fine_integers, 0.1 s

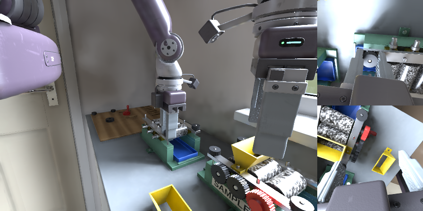R 401 -303 211, 0 0 -100, -81 -58 0, 94. L 394 -64 105, 0 0 -100, 10 100 0, 24. Base. Camera 176 -414 304, 45 85 -28, 88 -47 0
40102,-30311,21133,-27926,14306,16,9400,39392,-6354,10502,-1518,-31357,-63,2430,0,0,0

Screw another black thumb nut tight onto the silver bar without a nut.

40115,-30354,21112,-27930,14308,15,9400,39369,-6403,10437,-4786,-31019,-80,3430,8,7,-1
